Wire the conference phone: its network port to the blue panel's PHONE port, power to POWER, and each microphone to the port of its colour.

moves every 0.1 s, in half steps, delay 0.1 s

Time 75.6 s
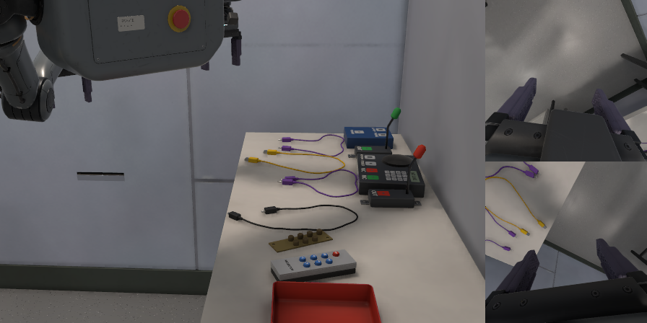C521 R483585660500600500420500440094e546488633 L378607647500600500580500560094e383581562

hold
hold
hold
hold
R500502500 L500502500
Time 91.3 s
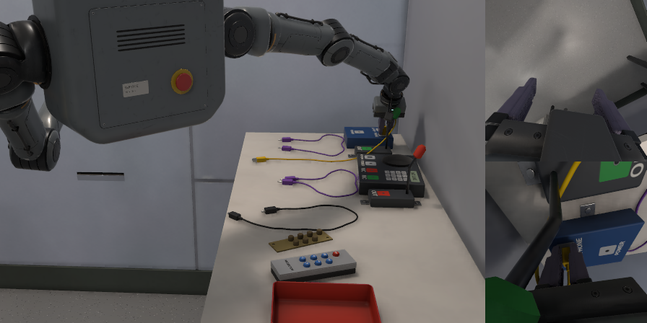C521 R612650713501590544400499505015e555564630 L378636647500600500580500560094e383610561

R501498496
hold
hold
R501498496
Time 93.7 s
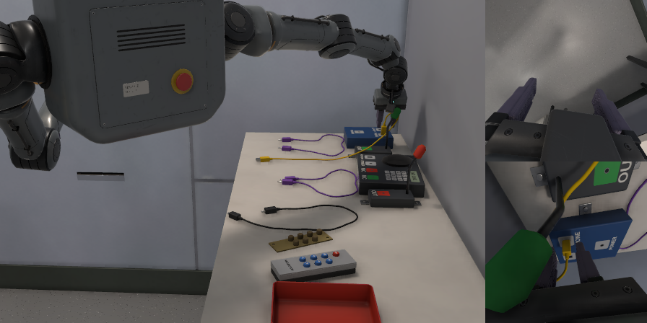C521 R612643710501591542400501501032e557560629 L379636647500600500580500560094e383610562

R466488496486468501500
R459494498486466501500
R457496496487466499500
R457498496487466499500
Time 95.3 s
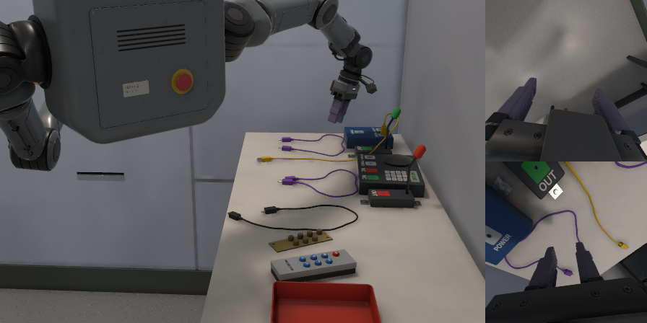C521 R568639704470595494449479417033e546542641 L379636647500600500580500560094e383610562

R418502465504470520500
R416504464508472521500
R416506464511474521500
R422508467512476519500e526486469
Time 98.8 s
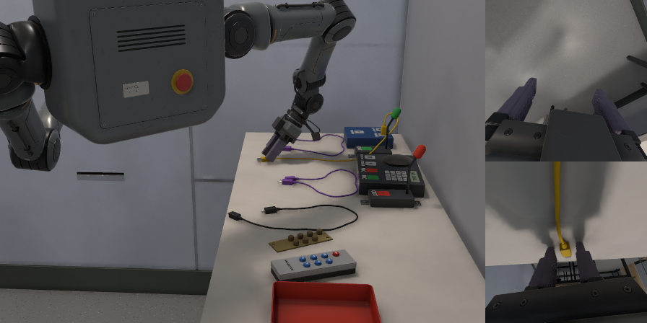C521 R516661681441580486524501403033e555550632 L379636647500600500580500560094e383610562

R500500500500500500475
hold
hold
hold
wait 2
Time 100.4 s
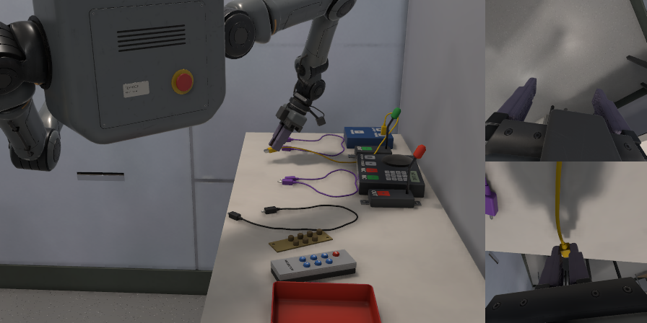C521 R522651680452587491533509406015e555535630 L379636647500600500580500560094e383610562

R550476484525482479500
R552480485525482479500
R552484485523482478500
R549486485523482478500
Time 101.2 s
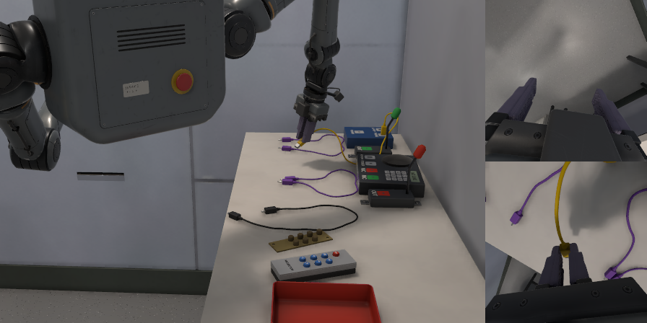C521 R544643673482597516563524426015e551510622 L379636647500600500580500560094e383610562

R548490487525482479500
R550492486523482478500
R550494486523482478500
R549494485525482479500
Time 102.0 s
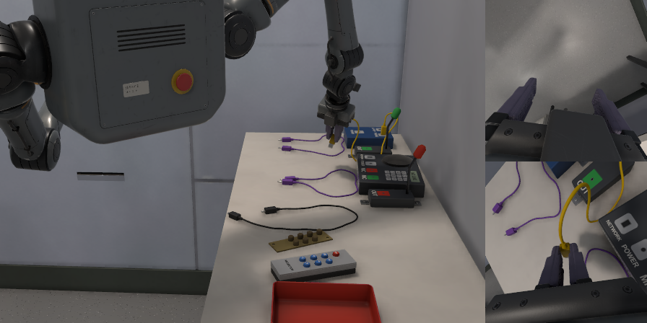C521 R566640667504587549587521456015e551505618 L379636647500600500580500560094e383610562

R553496486525482479500
R556496486525482479500
R556498486525482479500
R556500486524482476500
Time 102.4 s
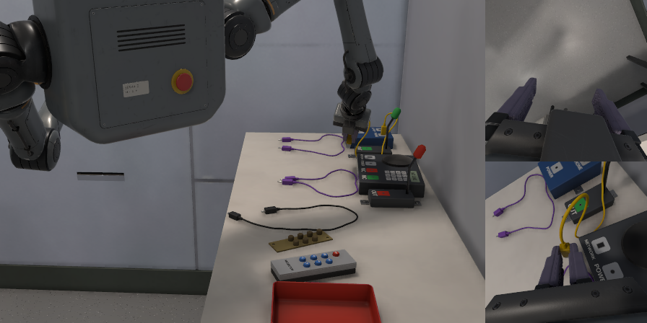C521 R578639663509575565595513471015e555512617 L379636647500600500580500560094e383610562

R559502486526482478500
R555508488523484481500
R536520493515490487500
R517528496508496494500
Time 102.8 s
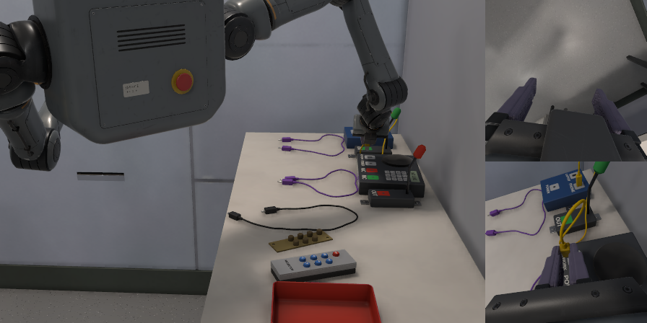C521 R590640660511562578599501485015e561526619 L379636647500600500580500560094e383610562

R506520500504498498500
hold
hold
R500500500
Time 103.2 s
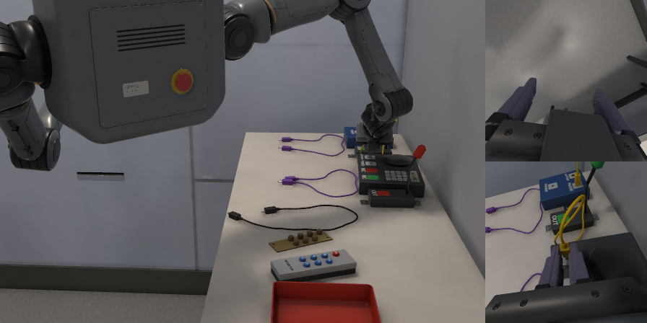C521 R591644660511559580599500487015e562534621 L379636647500600500580500560094e383610562

hold
R499502501
R500502503500502500500
R500504503
R500508500
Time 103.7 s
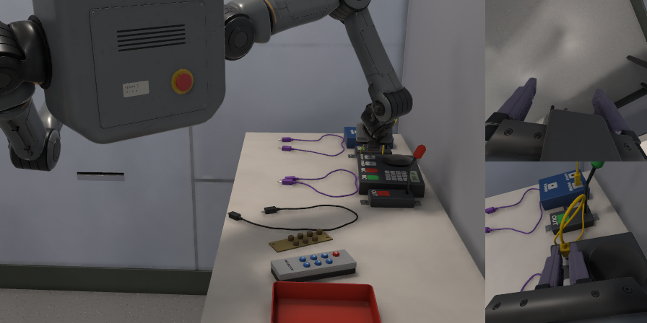C521 R591644660511559580599500486015e562534621 L379636647500600500580500560094e383610562

R500512500
R500512500
hold
hold
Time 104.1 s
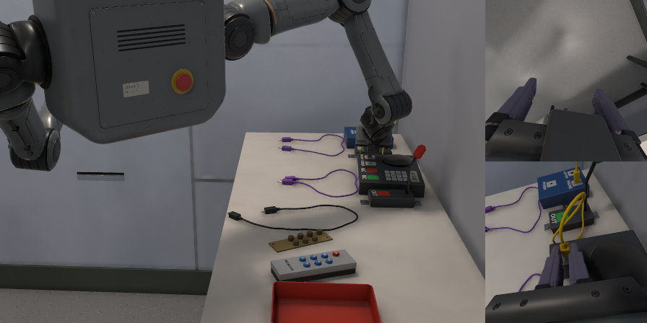C521 R591646661511559580599500486015e562536621 L379636647500600500580500560094e383610562

hold
R500508500
R500516500
R500520500
R500518500
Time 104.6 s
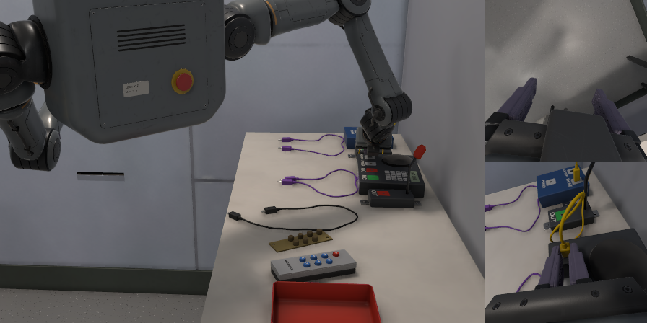C521 R591648661511559580599500486015e562538622 L379636647500600500580500560094e383610562

R500512500
R500512500
hold
hold
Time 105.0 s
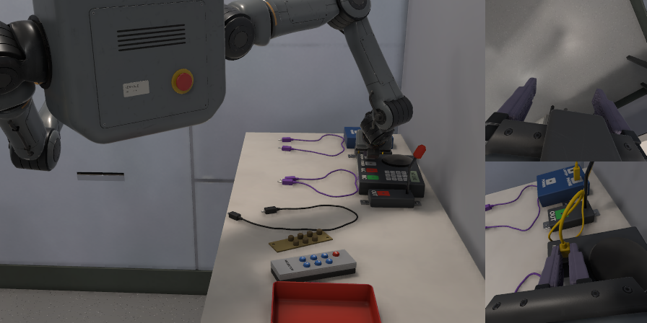C521 R591649660511558581599500486015e562540622 L379636647500600500580500560094e383610562

R500506500
R500500500
hold
hold
R500500500499500499510
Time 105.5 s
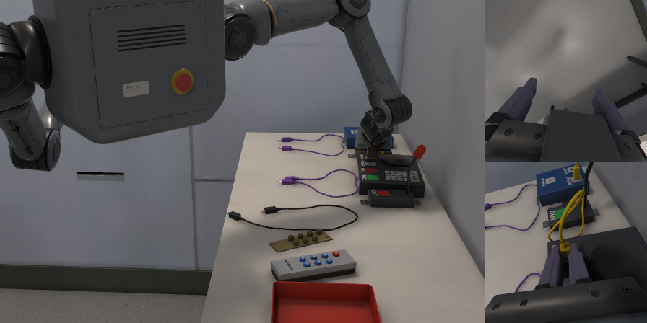C521 R591649661511559580599500486015e562539622 L379636647500600500580500560094e383610562

R500500500499500499508
hold
hold
hold
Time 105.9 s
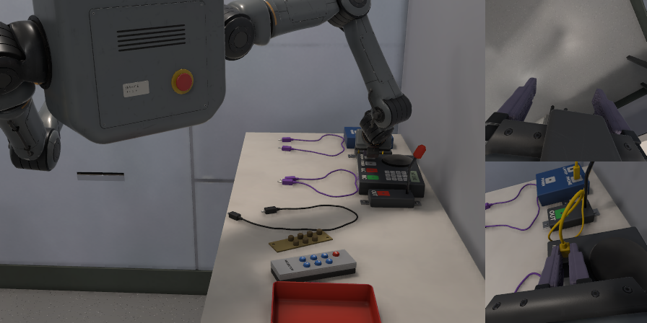C521 R591649661512560579599500486015e562539622 L379636647500600500580500560094e383610562

hold
hold
R500502500
hold
hold
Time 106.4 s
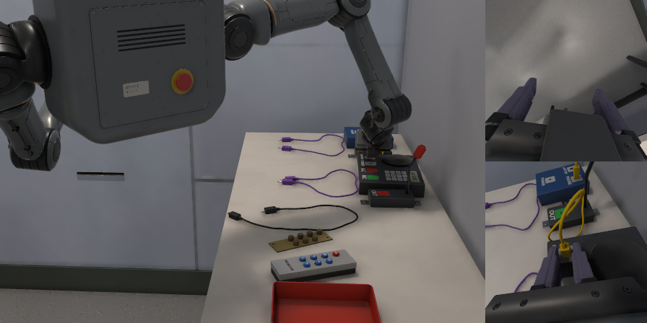C521 R591649661512560579599500486023e562539622 L379636647500600500580500560094e383610562

hold
R500490492492500503500
R499482483482500505500
R498474476472500504500
R492470473468502506500
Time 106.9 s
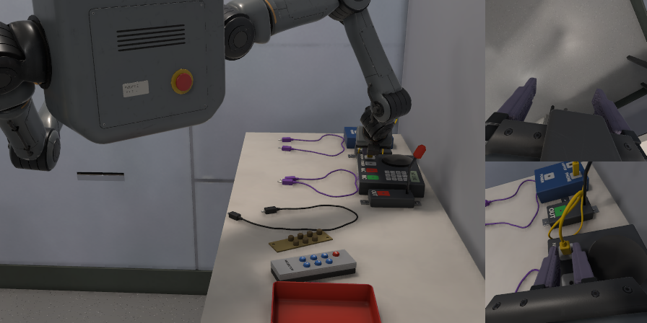C521 R591647659511565575599500486023e562533621 L379636647500600500580500560094e383610562

R479472481469510513500
R466482490474518520500
R457488499477522519500
R455492502478522521500
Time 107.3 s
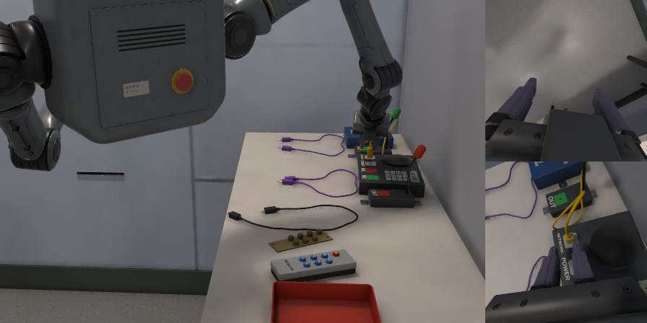C521 R587642655509580559597506478023e557515618 L379636647500600500580500560094e383610562

R455494505478522521500
R456494506478522521500
R458494505478522521500
R458494502478522521500
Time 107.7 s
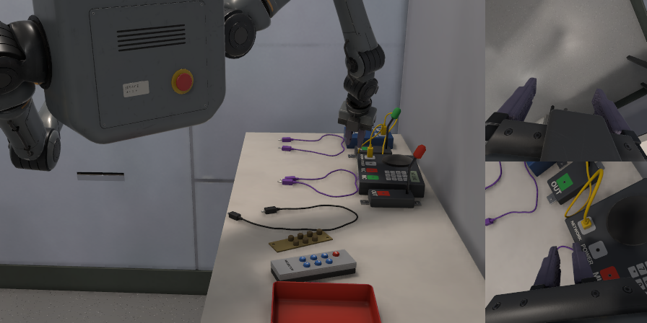C521 R577640655504590544591515460023e551506618 L379636647500600500580500560094e383610562

R459496500480522522500
R459496500480522522500
R459496498478520521500
R459496495478520521500
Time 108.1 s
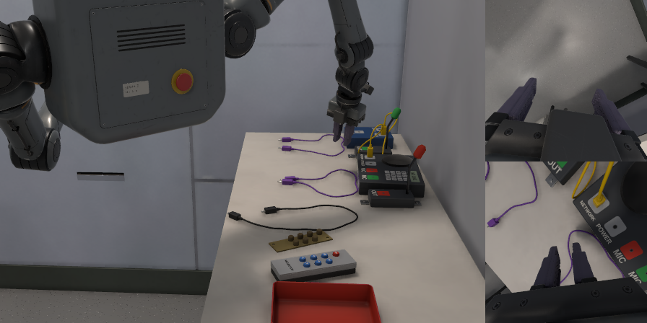C521 R568639656495596529579521443023e548502618 L379636647500600500580500560094e383610562

R460498493480522522500
R461500489478522524500
R464502483478520524500
R464504480480520522500
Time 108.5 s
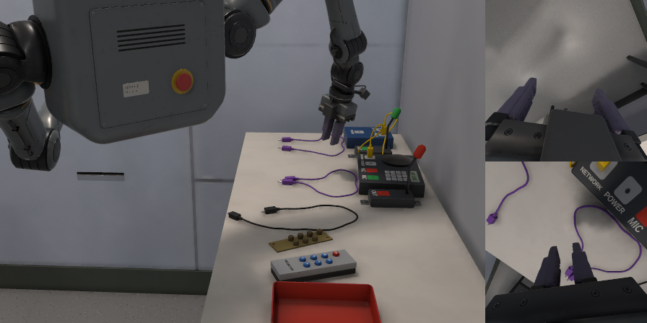C521 R559638654482597515565523427023e548501618 L379636647500600500580500560094e383610562

R465506479480520522500
R466508477478520524500
R468510476478520524500
R466512477481520523500
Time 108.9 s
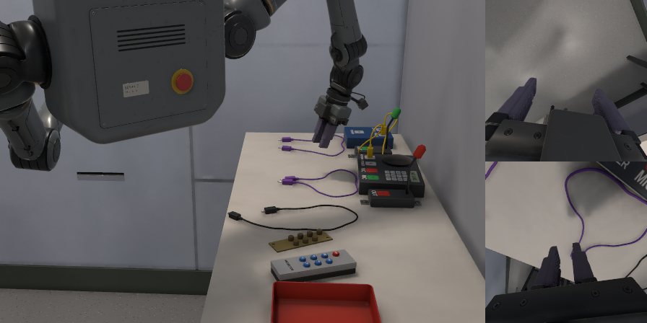C521 R551640649467594503549520415023e551505617 L379636647500600500580500560094e383610562

R466514477481520523500
R466516477478520524500
R466520477478518524500
R468524479480518525500
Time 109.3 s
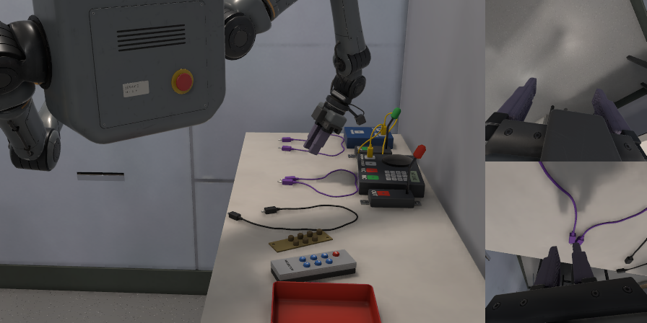C521 R544643644451587495532513406023e555511617 L379636647500600500580500560094e383610562

R469530480481520523500
R474536484483518522500
R485540492487514518500
R497536497491508510500
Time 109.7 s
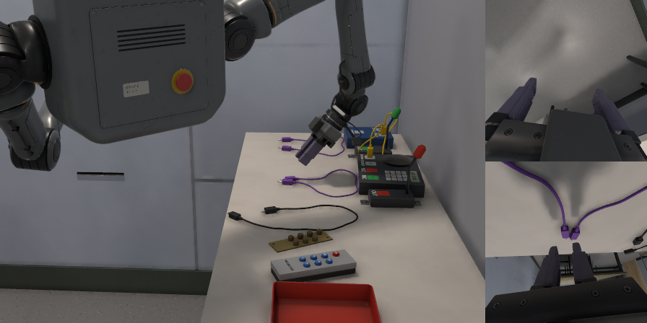C521 R537649640435576491517503401023e561523617 L379636647500600500580500560094e383610562

R500520500
hold
R500502500
hold
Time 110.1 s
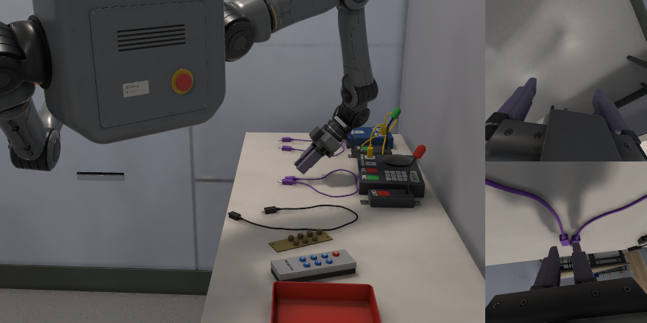C521 R537654640431572491513500401023e562529619 L379636647500600500580500560094e383610562

R500502500
R500512503501502501500
R499526504
R494528503
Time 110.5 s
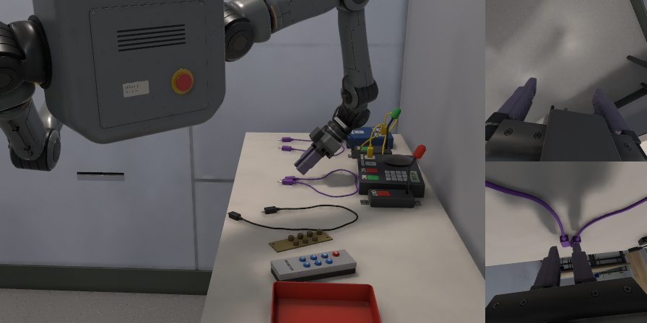C521 R537655640431572491513500401023e562531619 L379636647500600500580500560094e383610562

R492522500500502500500
R487514499
R483508498
R481502497
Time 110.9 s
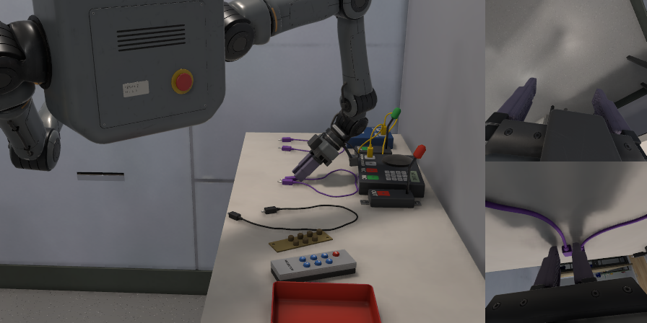C521 R535660640431572492512500401023e562535620 L379636647500600500580500560094e383610562

R483500498500500500485
R490500499
R496500496
hold
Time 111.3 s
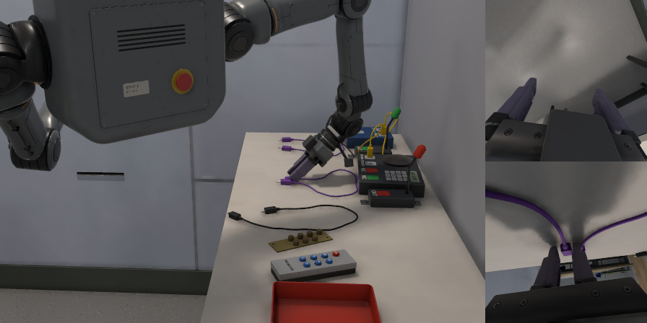C521 R532660640431572492512500401022e562535620 L379636647500600500580500560094e383610562

hold
hold
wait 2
R503486500499502499500
R508470500497504494500
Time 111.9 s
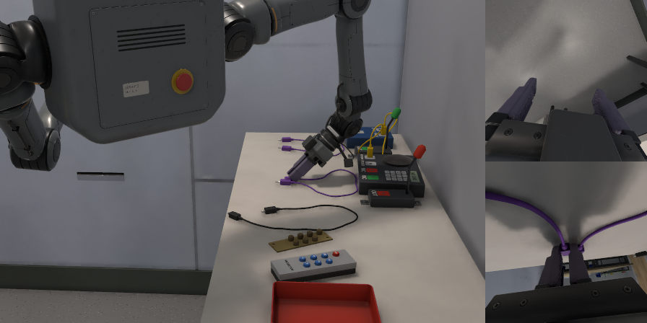C521 R532660639431572492512500401015e562535620 L379636647500600500580500560094e383610562

R516460501494508483500
R520458499489512474500
R525462499487512469500
R530466497487512469500
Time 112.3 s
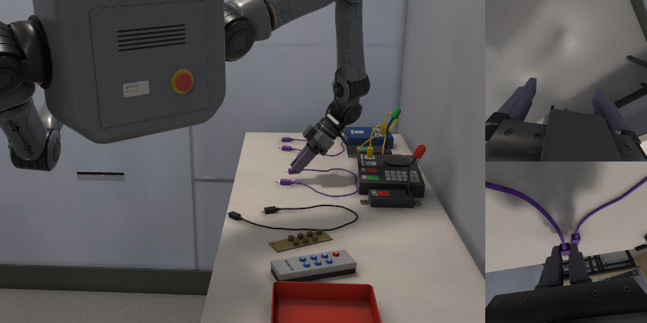C521 R535653639439579493505495400015e561523617 L379636647500600500580500560094e383610562

R535472497487512469500
R538476497489512468500
R538478497490512469500
R540480498490512469500
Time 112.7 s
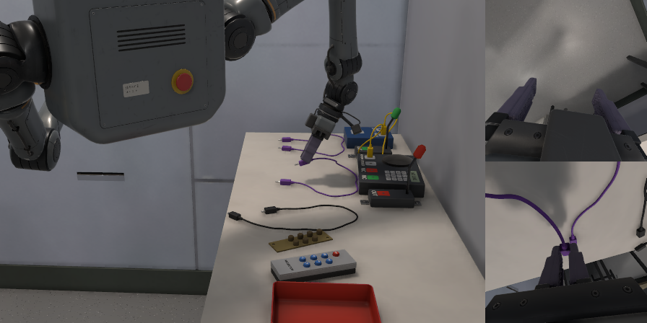C521 R542646638459590490493486401015e556511615 L379636647500600500580500560094e383610562

R540484498490510466500
R540486498490508466500
R541486497490508466500
R541488497491508465500
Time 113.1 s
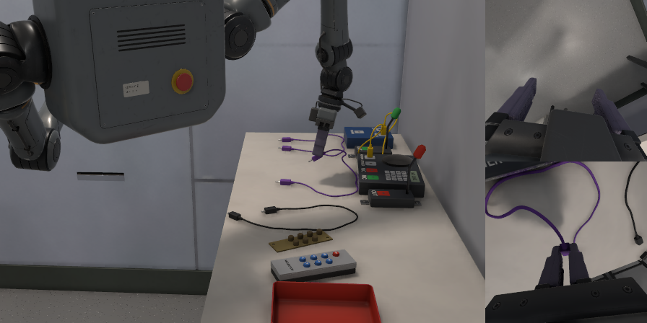C521 R551643638481597485481482403015e551505616 L379636647500600500580500560094e383610562

R541490497493508466500
R541492497493506466500
R544494497494504465500
R544494497494504465500
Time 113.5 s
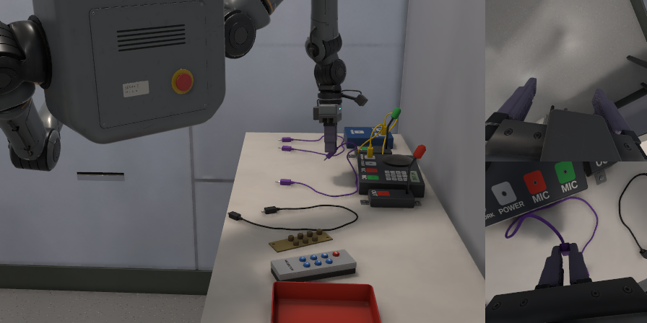C521 R560640637505598480471482406015e547502620 L379636647500600500580500560094e383610562

R542496495494504465500
R542496495494504465500
R544498497496504463500
R544498497496502463500
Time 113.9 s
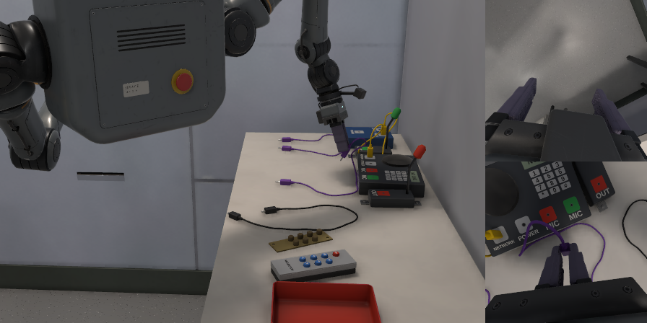C521 R569639636530592475464487408015e544505626 L379636647500600500580500560094e383610562

R545498495496500463500
R545500495496500463500
R546504494497498465500
R544508494497498468500
